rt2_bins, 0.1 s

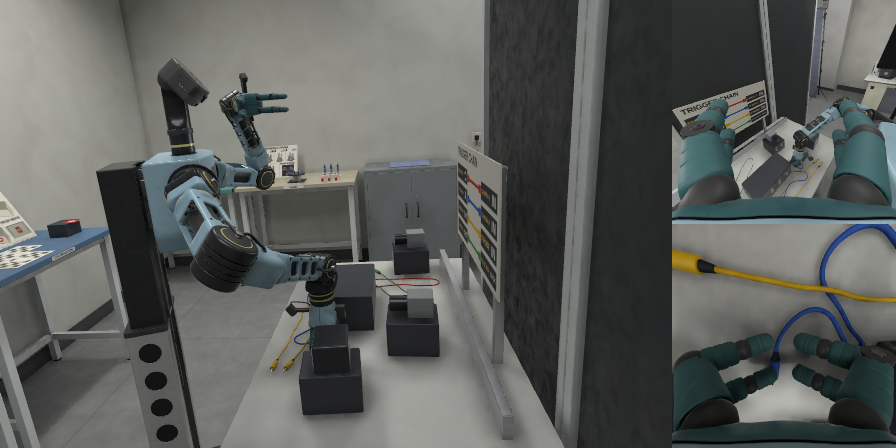R 328 -301 850, 1 -1 -100, 41 91 0, 16, tips 19 -16 109, 19 16 109, -19 16 109, -19 -15 106. L 282 61 1446, 34 -94 -7, -94 -33 -4, 112, tips 19 66 131, 19 -66 131, -19 -66 131, -19 66 131. Base. Camera 140 -1256 1434, 23 94 -26, 96 -26 -8

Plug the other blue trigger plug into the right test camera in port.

0 128 128 129 128 128 128 218 128 128 128 128 128 128 128 128 128 128 128 128 128 128 128 128 128 128 0 128 128 128 128 128 128 128 128 128 128 128 128 128 128 128
